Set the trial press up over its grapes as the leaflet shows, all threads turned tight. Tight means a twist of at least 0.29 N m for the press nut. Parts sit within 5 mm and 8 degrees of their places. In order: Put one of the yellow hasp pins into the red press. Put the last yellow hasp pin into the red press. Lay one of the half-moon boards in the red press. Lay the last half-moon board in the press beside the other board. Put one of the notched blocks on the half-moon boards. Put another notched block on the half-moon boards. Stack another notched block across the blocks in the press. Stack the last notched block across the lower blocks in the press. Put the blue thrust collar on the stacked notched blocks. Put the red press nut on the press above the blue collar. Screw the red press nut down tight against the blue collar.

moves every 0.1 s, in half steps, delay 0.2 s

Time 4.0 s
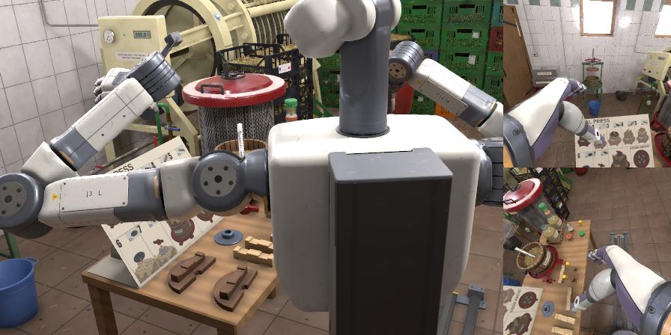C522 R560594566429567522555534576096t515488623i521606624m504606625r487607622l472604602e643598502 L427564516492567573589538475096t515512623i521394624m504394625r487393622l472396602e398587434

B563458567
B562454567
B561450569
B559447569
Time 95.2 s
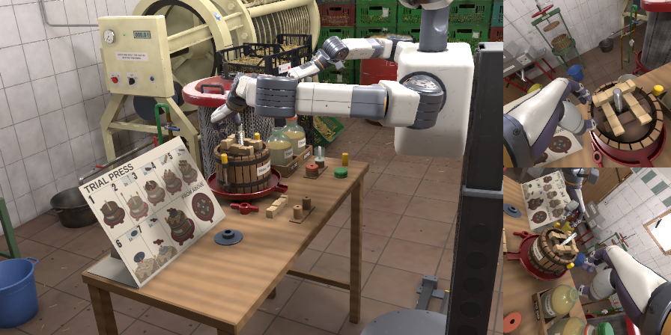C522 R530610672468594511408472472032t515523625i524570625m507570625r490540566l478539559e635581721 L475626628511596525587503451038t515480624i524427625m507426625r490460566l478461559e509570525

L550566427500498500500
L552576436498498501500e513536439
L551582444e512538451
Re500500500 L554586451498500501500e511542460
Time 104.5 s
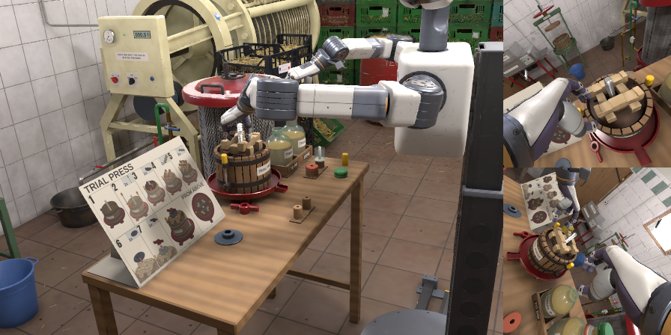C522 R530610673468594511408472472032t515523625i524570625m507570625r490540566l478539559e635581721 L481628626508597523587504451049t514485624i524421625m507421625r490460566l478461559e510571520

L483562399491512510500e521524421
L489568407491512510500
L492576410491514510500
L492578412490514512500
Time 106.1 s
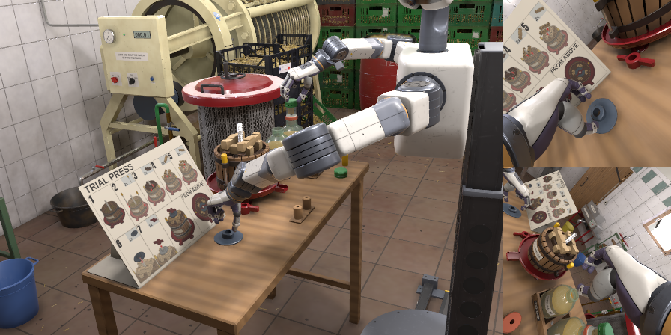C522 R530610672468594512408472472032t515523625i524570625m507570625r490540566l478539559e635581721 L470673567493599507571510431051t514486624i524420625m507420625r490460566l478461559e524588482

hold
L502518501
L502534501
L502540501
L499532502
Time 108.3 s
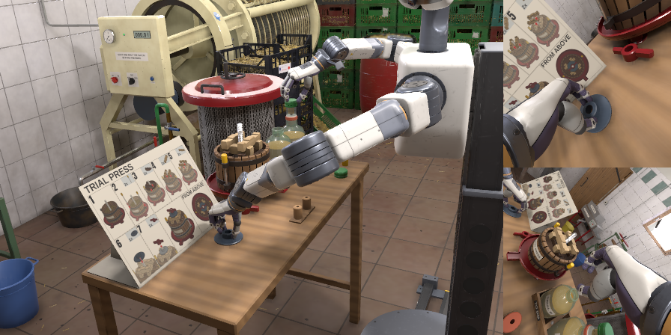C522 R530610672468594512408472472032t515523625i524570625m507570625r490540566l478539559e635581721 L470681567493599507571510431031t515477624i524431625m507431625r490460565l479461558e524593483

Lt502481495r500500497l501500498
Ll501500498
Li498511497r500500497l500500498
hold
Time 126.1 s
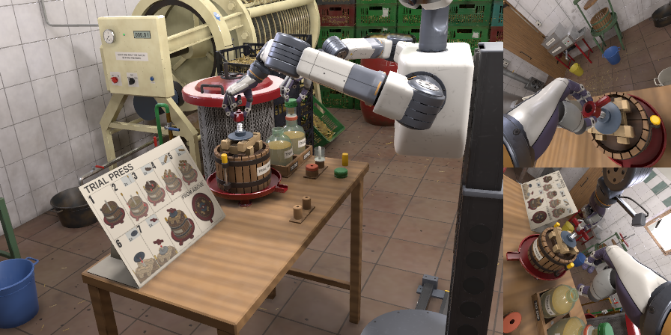C522 R530610672468594512408472472032t515523625i524570625m507570625r490540566l478539559e635581721 L482613646493600500600507494027t515475624i524433625m506434625r490457556l478458551e519553562

hold
hold
hold
L501508498502500501500
L503516497504500501500
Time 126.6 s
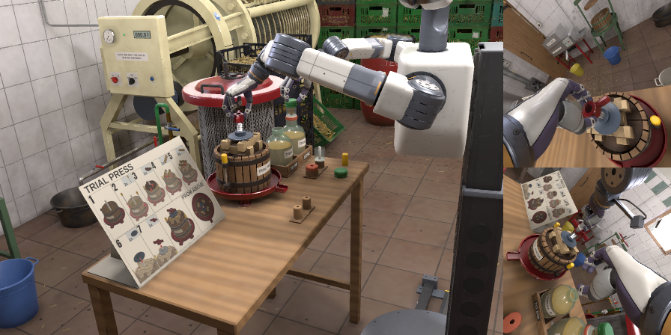C522 R530610672468594512408472472032t515523625i524570625m507570625r490540566l478539559e635581721 L482614646493600500600507494027t515475624i524433625m506434625r490457556l478458551e520554562

L503522497
L501518498
L500512500500502500500
L500504500500508500500
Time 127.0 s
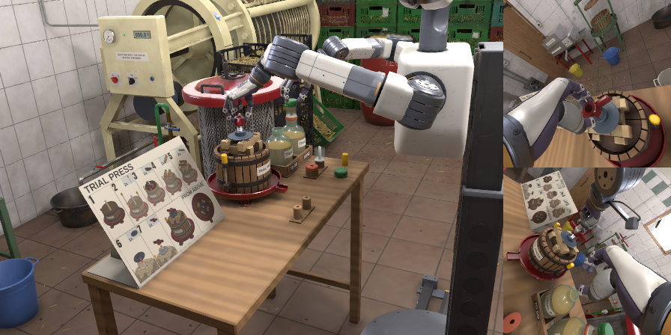C522 R530610672468594512408472472032t515523625i524570625m507570625r490540566l478539559e635581721 L482617646492600502600508494027t515475624i524433625m506434625r490457556l478458551e519555561

L498502499500522500500
L498502499500536500500
L498502499500548500500
L498502499500558500500e482506447
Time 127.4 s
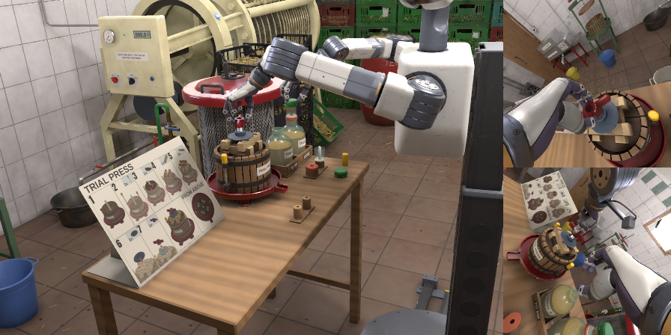C522 R530610672468594512408472472032t515523625i524570625m507570625r490540566l478539559e635581721 L482618646492600503598508484026t515475624i524433625m506435625r490457556l478458551e518556559

L498502499500562500500
L498502499500562500500
L498502499500556500500
L498502499500552500500
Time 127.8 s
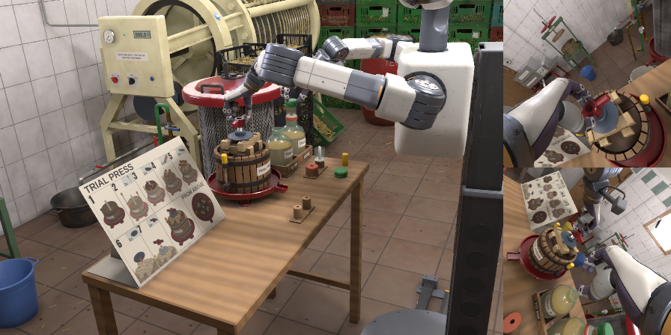C522 R530610672468594512408472472032t515523625i524570625m507570625r490540566l478539559e635581721 L482618646494600505585508448026t516475624i524433625m506435625r490457556l478458551e514557549

L498502499500540500500e492516477
L498502499500530500500
L500502500500516500500
Li498512497m501508497
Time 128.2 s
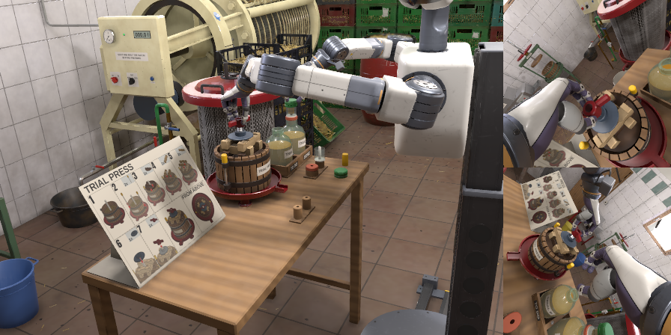C522 R530610672468594512408472472032t515523625i524570625m507570625r490540566l478539559e635581721 L482618646496600506563508423026t516475624i524433625m506435625r490457556l478458551e512561542

hold
hold
L500502500t500489498i499506499m500504499
Lt500501500i500501500m499500500
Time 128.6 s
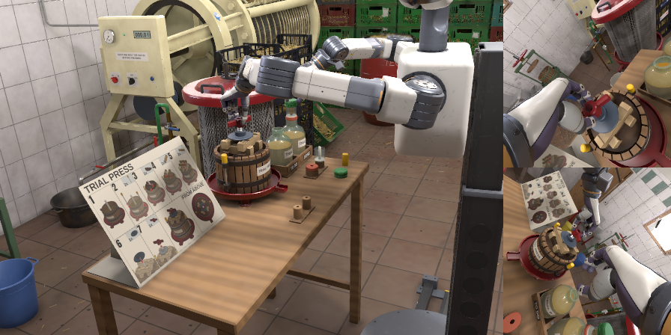C522 R530610672468594512408472472032t515523625i524570625m507570625r490540566l478539559e635581721 L482618646496600507560508420027t516475624i525432626m507435625r490457556l478458551e511562541

Lt500502500i500498500m499498500
Lt500504500i500496500m499496500
Lt500508500i500491500m500489500r500501502l500501501
Lt500508500i499492500r500503503l501503503
Lt500504500i499495500r500502506l500501504
Li499499500r500501504l501501503
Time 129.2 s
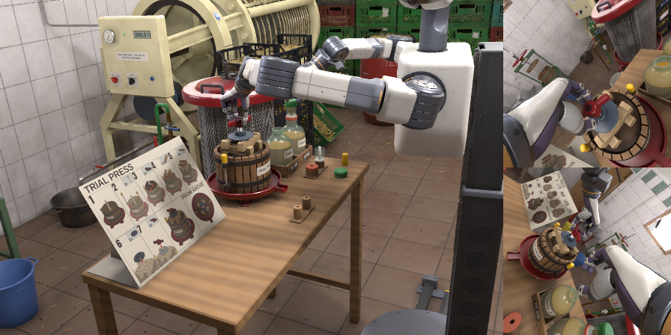C522 R530610672468594512408472472032t515523625i524570625m507570625r490540566l478539559e635581721 L482619646496600507560508420040t516481624i525425626m506427625r490458557l478459551e511563541

L500488500l500499504
L501466498t499500500r500500502l501501504
L504456495505498504500l501501504
L512464487510494509500r500500502
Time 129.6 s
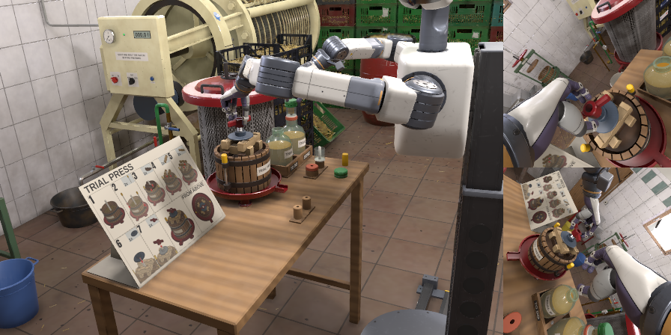C522 R530610672468594512408472472032t515523625i524570625m507570625r490540566l478539559e635581721 L482617646496600507560508420046t516484624i524423626m506423625r490460562l478460556e511562541

L523478479517492515500r500500502l500500501e504474457
L529488471522490519500r500500502
L529492471522490519500r500500502
L526494476518490516500
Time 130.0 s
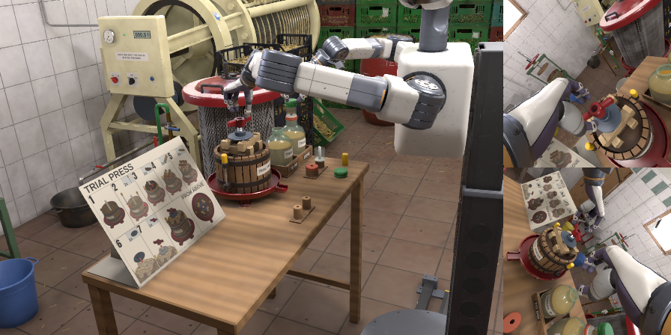C522 R530610672468594511408472472032t515523625i524570625m507570625r490540566l478539559e635581721 L484611643488598514562519424046t515484624i524423626m506423625r490460564l479461559e512558536

L516496486514492510500
L508500494507496506500
L502500499
hold
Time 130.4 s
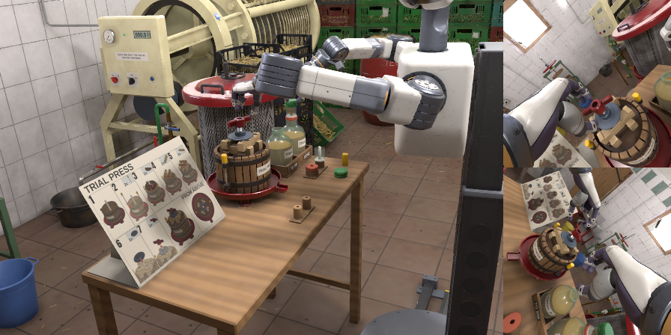C522 R530610672468594512408472472032t515523625i524570625m507570625r490540566l478539559e635581721 L488609639477594525564534431046t515484624i524423626m506423625r490460566l479461559e512559528

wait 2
Lt501499500
Lt516492501i501490500m501496501r500500501
Lt540473494i502469495m501480503r499500517l501502505
Lt551452478i503446481m500455498r496473548l497493528
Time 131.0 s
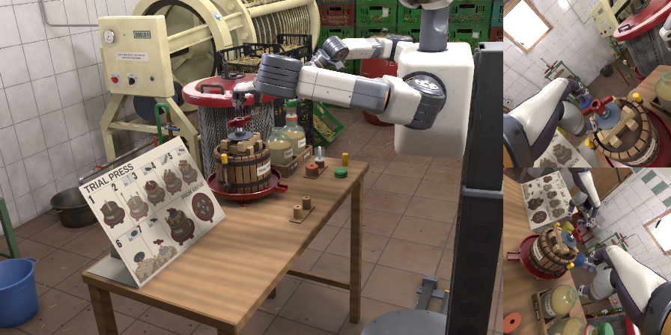C522 R530610672468594512408472472032t515523625i524570625m507570625r490540566l478539559e635581721 L489609639477594525564534431046t515484624i524423626m506423625r490460566l479461559e512559528

Lt537437461i502451476m498440485r492422546l487458544
Lt502435454i501469480m498452480r493402516l477425525
Lt488458469i500488490r496423484l483428500
Lt484479485i500494495m499489491r500474487l493463489
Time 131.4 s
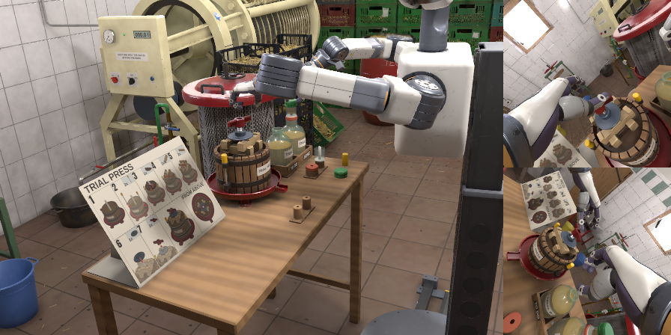C522 R530610672468594512408472472032t515523625i524570625m507570625r490540566l478539559e635581721 L489609639477594525564534431049t570439605i526372611m506378624r487434615l476454590e512559528

Lt494499500i496507507m499501500r501496496l499489492
Lt497513509i491537524m499542518r501525515l500504503
Lt491529514i491570527m500589503r504568511l507538511
Lt479541510i496581514m502593466r506591477l517571492
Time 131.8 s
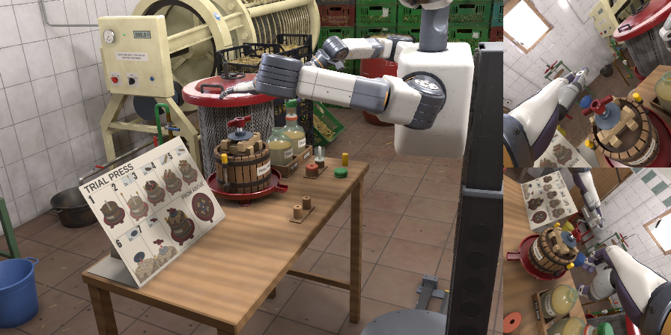C522 R530610672468594512408472472032t515523625i524570625m507570625r490540566l478539559e635581721 L489609639477594525564534431026t558397574i526360601m504352608r483363605l458386593e512559528

Lt468545499i499553502m503559453r506569450l518566467
Lt475532493i500525497r503529455l519533458
Lt486517496i499505499l507506474
Lt495505497i500502499m500501494r500501493
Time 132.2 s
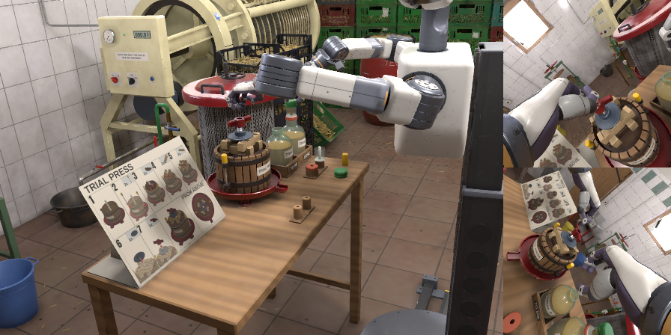C522 R530610672468594512408472472032t515523625i524570625m507570625r490540566l478539559e635581721 L489609639477594525564534431000t537437587i517443627m506454588r489456589l471455587e512559528

L500502500t498502499i500503499m500500495r500500496l500500497
L502514501t498502498i500504499
L502528499
L496538493e495518495
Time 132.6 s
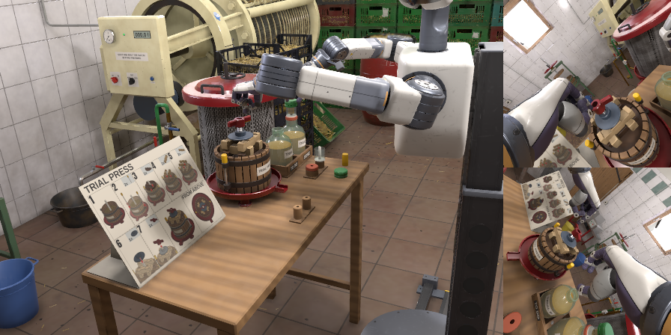C522 R530610672468594512408472472032t515523625i524570625m507570625r490540566l478539559e635581721 L489609639477594525564534431000t523454582i517449625m506457576r490460568l478461561e512559528

L483538485e496520486
L468532482e496518484
L454520485e498514487
L443510496e499508498
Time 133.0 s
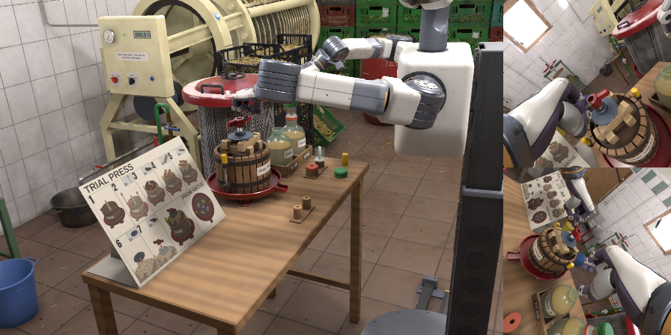C522 R530610672468594512408472472032t515523625i524570625m507570625r490540566l478539559e635581721 L488615638477594525564534431000t521456580i517452625m506457574r490460566l478461560e511562527

L437504515e499504518
L445502547e498502551
L464500575e500506575
L501500585e503504584
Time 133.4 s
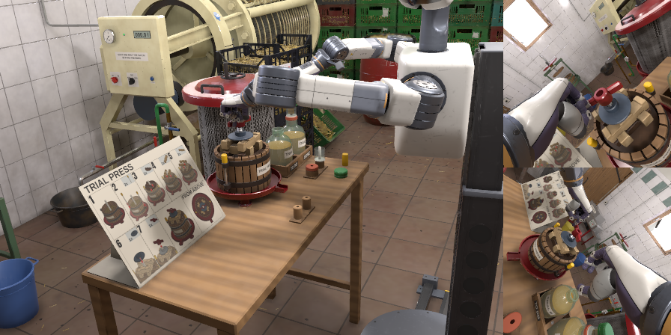C522 R530610672468594512408472472032t515523625i524570625m507570625r490540566l478539559e635581721 L477619637477594525564534431000t521456580i517453624m506457574r490460566l478461560e510565527

L538502579i499497501e507502571
L572502547502500501500e505500541
L588502511i500498501e501500504
L578500466e497494468
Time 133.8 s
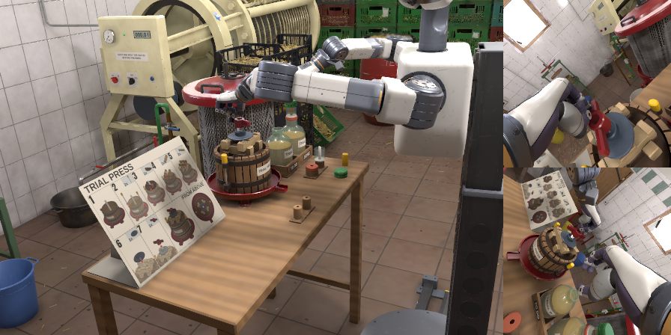C522 R530610672468594512408472472032t515523625i524570625m507570625r490540566l478539559e635581721 L475619652477594525564534431000t521456580i517453624m506457574r490460566l478461560e511565542

L557500433
L512502414
L474502416i500502499
L436502440e502496442
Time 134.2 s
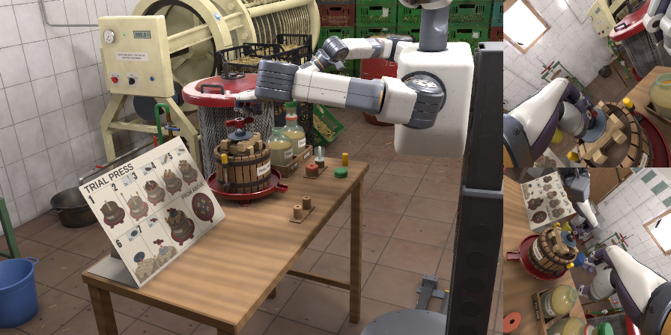C522 R530610673468594511408472472032t515523625i524570625m507570625r490540566l478539559e635581721 L490619648476594526564535431000t521456580i517450625m506457574r490460566l478461560e510564537

L417502476
L415502522i499498501
L434502558i499498501
L472502584e501504584
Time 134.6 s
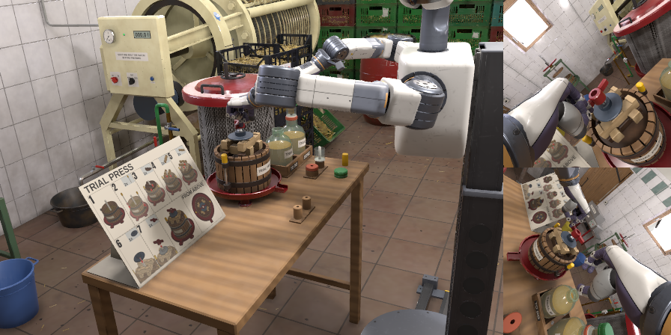C522 R530610672468594512408472472032t515523625i524570625m507570625r490540566l478539559e635581721 L481620636477594526564535431000t521457580i518455623m506457574r490460566l478461560e510564526

L513500587i499496501e506502583
L556500568e507500564
L581500538e505498535
L587500494i499496501e500494492
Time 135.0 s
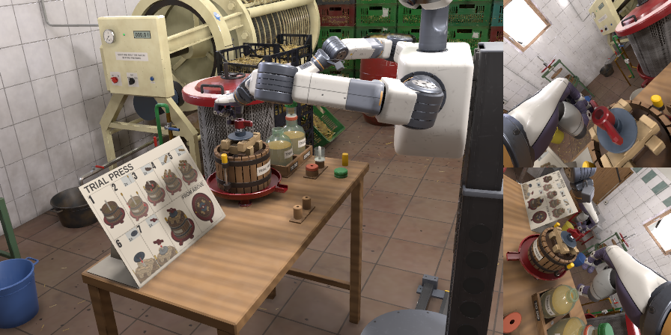C522 R530610672468594512408472472032t515523625i524570625m507570625r490540566l478539559e635581721 L474620650477594525564534431000t521456580i518455624m506457574r490460566l478461560e510565540

L573502454e496494457
L536502423i499495501e495494430
L500502413
L457502423
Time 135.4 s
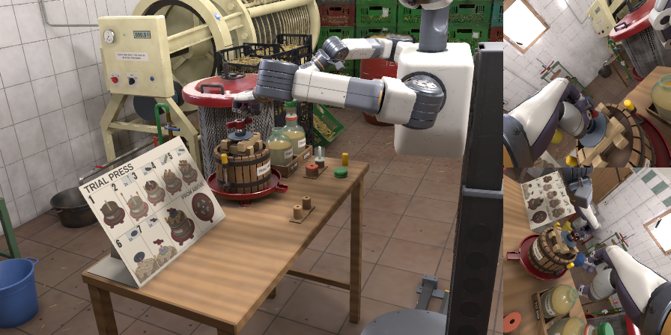C522 R530610673468594511408472472032t515523625i524570625m507570625r490540566l478539559e635581721 L489620651477594526564535431000t521456580i517453624m506457574r490460566l478461560e511564540

L429502451
L414502494i499495501e500498500
L419504535e499498539
L451502571e500502575
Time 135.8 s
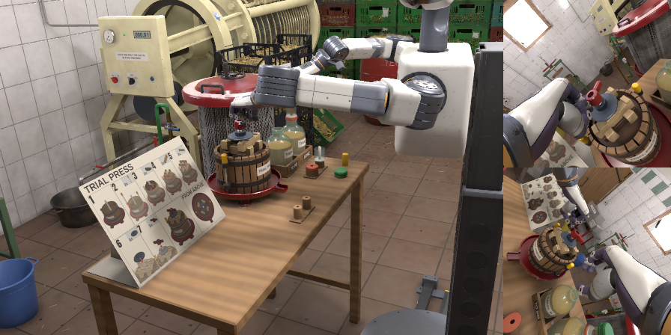C522 R530610672468594512408472472032t515523625i524570625m507570625r490540566l478539559e635581721 L484620637477594526563535431000t521456580i517453624m506457574r490460566l478461560e510565526

L486502587e503506586
L531500582i499493502e506504574
L565500558e506502552
L584502518e502498513
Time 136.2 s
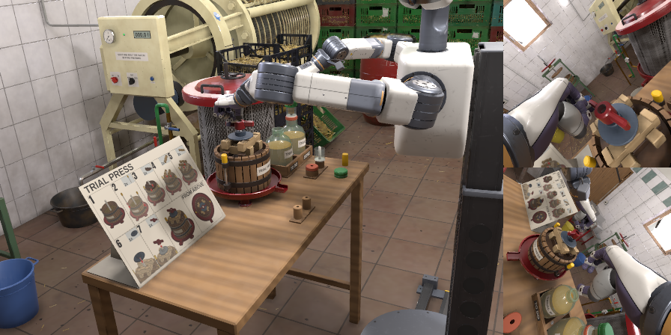C522 R530610672468594512408472472032t515523625i524570625m507570625r490540566l478539559e635581721 L473621648477594525564534431000t521456580i517453624m506457574r490460566l478461560e510565538

L585500478e498496479
L561500440e495494445
L527502418i499500500e495496424
L480504415e498496420
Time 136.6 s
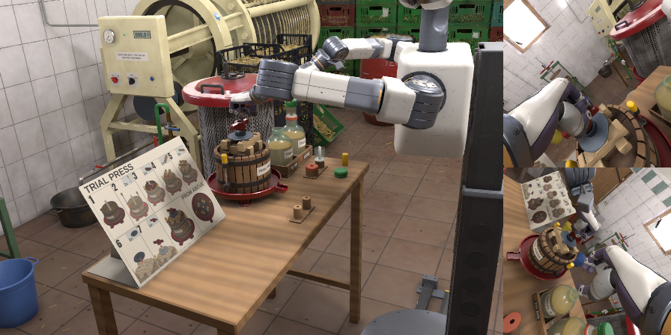C522 R530610673468594511408472472032t515523625i524570625m507570625r490540566l478539559e635581721 L487621653477594526563535431000t521456580i517448626m506457574r490460566l478461560e511565542

L445502430i500502499
L418502466
L412502508
L429502551i500500499e499502556
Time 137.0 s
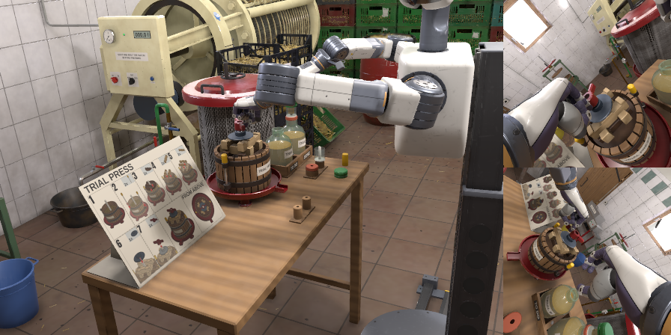C522 R530610672468594512408472472032t515523625i524570625m507570625r490540566l478539559e636581721 L486621638476594526563535431000t521456580i517449625m506457574r490460566l478461560e510564527

L459502578i500499500e502500582
L506500587i499498501e505502585
L545502577i499499501e507504571
L575500544e505500535
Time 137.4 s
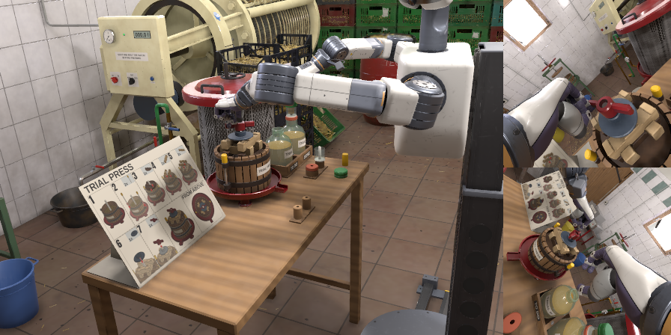C522 R530610672468594512408472472032t515523625i524570625m507570625r490540566l478539559e635581721 L473622645477594526564534431000t521456580i518453623m506457574r490460566l478461560e510565535

L586500506i500501500e501494502
L575502461
L553502432
L518502422i500502499
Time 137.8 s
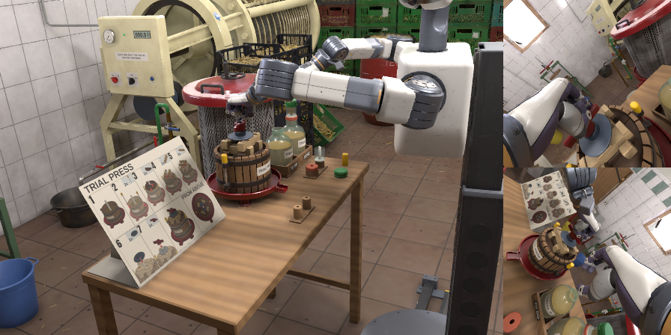C522 R530610673468594511408472472032t515523625i524570625m507570625r490540566l478539559e635581721 L485622654477594526564534431000t521456580i517450625m506457574r490460566l478461560e511565544

L489502430i500503499
L471502450i500503499e501494452
L469502470i500503499
L480500488
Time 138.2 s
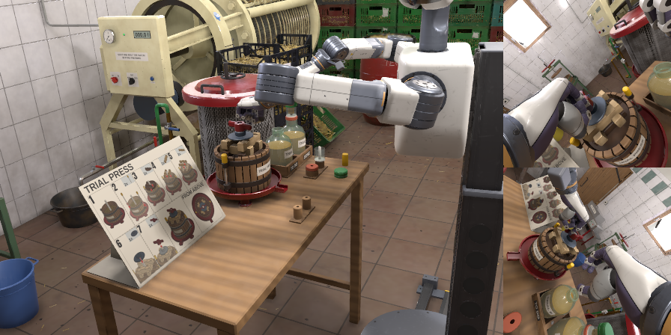C522 R530610672468594511408472472032t515523625i524570625m507570625r490540566l478539559e635581721 L491622642476594526564535431000t521456580i517450625m506457574r490460566l478461560e510565531

L491500495i500501500
hold
hold
hold
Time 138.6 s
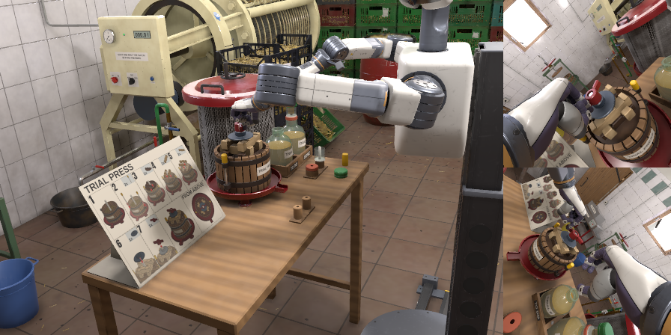C522 R530610672468594512408472472032t515523625i524570625m507570625r490540566l478539559e635581721 L486623637477594526563535431000t521456580i518454624m506457574r490460566l478461560e510564527

L490500499i499498501
L480500496
L474500495i499497501
L474502497
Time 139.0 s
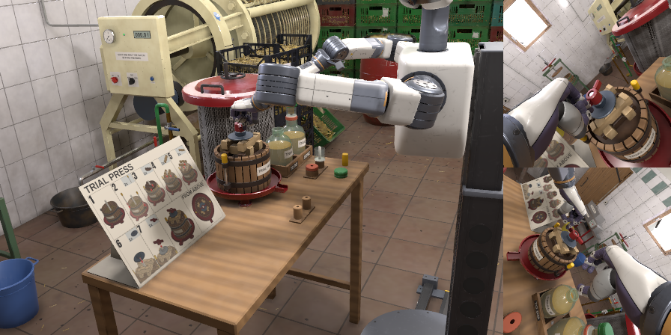C522 R530610672468594512408472472032t515523625i524570625m507570625r490540566l478539559e635581721 L486623637477594526563535431000t521456580i518455624m506457574r490460566l478461560e510564527

L473502501
L472502504i499495501
L469502506
L470502510i499494502
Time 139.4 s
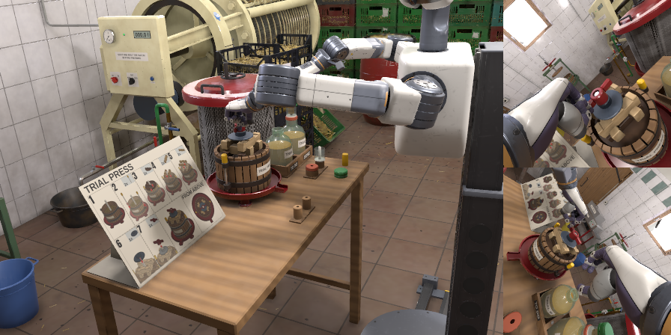C522 R530610672468594512408472472032t515523625i524570625m507570625r490540566l478539559e635581721 L482623636477594526563535431000t521456580i518456623m506457574r490460566l478461560e510564526

L470502512i498492503
L469502514i498490504
L471502513i497486505
hold
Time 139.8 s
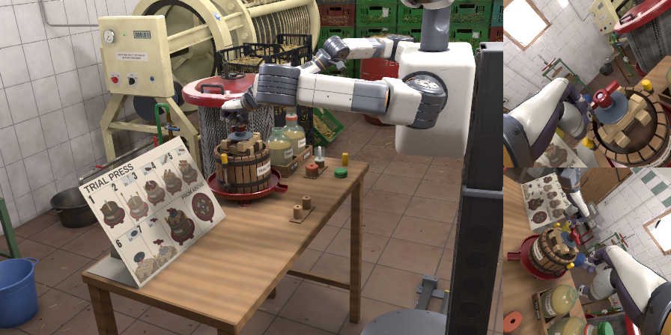C522 R531609672468594512408472472032t515523625i524570625m507570625r490540566l478539559e635581721 L478623638477594526563534431000t521458581i519463620m506457574r490460566l478461560e510565528

Li496481508
Li496479508
Li496478508
R497502503t500488500i500512500m500513500 L487502501i495475509
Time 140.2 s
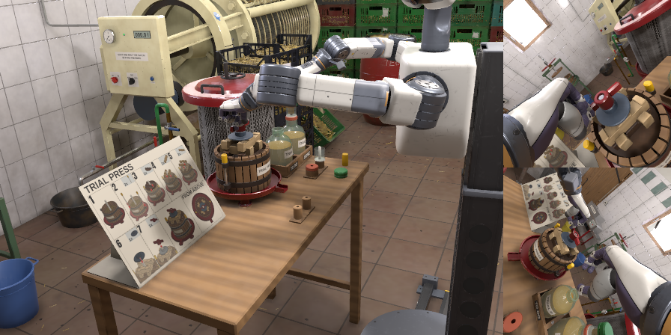C522 R531609672468594512408472471032t515523625i524570625m507570625r490540566l478539559e635581721 L477622638477594526563535431000t521458581i520465619m506457574r490460566l478461560e510565529

R506498500t500476500i500524500m500524500 L498502491i495473510e502492492
R515494498 L508502488i495473508
R520492497 L516502488i495473507
R520488495 L521496491i495474505
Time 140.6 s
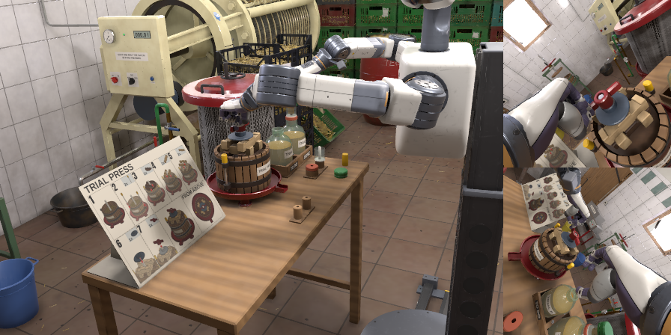C522 R531609672468594512408472472044t515518625i524577625m507577625r490540566l478539559e636581721 L478622638477594526563535431000t521458581i519463620m506457574r490460566l478461560e510565528

R521488493 L520482497i496477504
R523488494 L515464500
R522490496 L508448500i497483501
R518492495 L509440490500502500500i498487501e513456483
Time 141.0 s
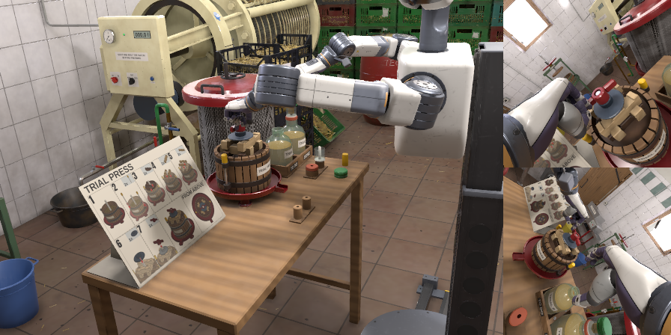C522 R536607671468594512408472471080t515499625i524594625m507594625r490540566l478539559e640581721 L482622635477594526564535431000t521456580i516444627m506457574r490460566l478461560e511564525

R511494497 L517446469498506499500i502511498
R507496496 L527454443498510501500i503518497
L536468423497512503500i502516497
L542476410497514503500
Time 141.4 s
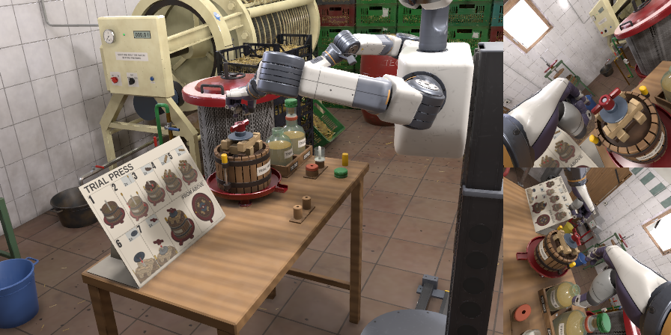C522 R540605670468594511408472472080t515499624i524594625m507594625r490540566l478539559e643580721 L484611633477594526563534430000t521456580i515436628m506457574r490460566l478461560e513556521

L545480409497514503500e536486402
L539482420498514501500
L533486436498512501500
L523490457
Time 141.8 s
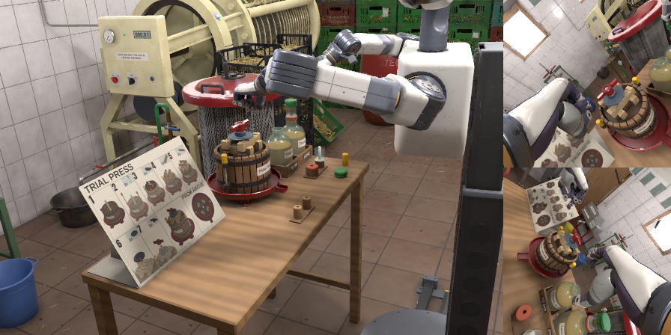C522 R540605669468594512408472472080t515499624i524594625m507594625r490540566l478539559e643580720 L492605616477594526555535424000t521456580i517453624m506457574r490460566l478461560e518553503

R499500502 L510496478498504499500
L502498492
L501500498
hold
